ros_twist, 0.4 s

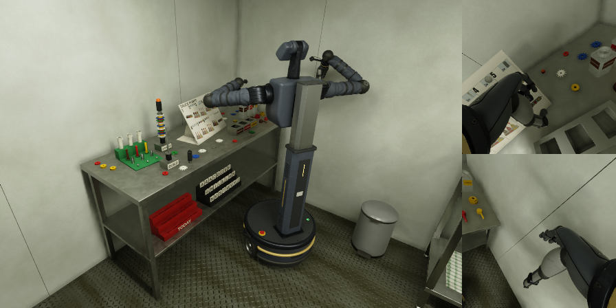R 330 -430 1184, 0 0 -100, 87 -50 0, 96, tips 15 -12 123, 21 106 124, 4 106 125, -13 107 122, -28 104 102. L 583 162 993, 6 -16 -99, -90 -43 1, 26, tips 16 -18 115, 17 -74 107, 6 -43 74, -10 -41 65, -21 -39 59. Base. Camera -1304 966 1613, 82 -35 -46, -38 -92 2

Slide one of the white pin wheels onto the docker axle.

right_twist: {linear: {x: 0.000, y: 0.000, z: 0.000}, angular: {x: 0.00, y: 0.00, z: 0.00}}
right_gripper: {position: 0.096}
right_thumb: {thumb_x: 0.000, thumb_y: 0.000, thumb_z: 0.000}
right_index: {index_x: 0.000, index_y: 0.000, index_z: 0.000}
right_middle: {middle_x: 0.000, middle_y: 0.000, middle_z: 0.000}
right_ring: {ring_x: 0.000, ring_y: 0.000, ring_z: 0.000}
right_little: {little_x: 0.000, little_y: 0.000, little_z: 0.000}
left_twist: {linear: {x: 0.185, y: -0.087, z: -0.106}, angular: {x: -0.15, y: -0.11, z: 0.46}}
left_gripper: {position: 0.030}
left_thumb: {thumb_x: 0.000, thumb_y: -0.001, thumb_z: -0.012}
left_index: {index_x: 0.000, index_y: -0.003, index_z: 0.000}
left_middle: {middle_x: 0.000, middle_y: 0.000, middle_z: 0.000}
left_ring: {ring_x: 0.000, ring_y: 0.000, ring_z: 0.000}
left_little: {little_x: 0.000, little_y: 0.000, little_z: 0.000}
cmd_vel: {linear: {x: 0.000, y: 0.000}, angular: {z: 0.000}}
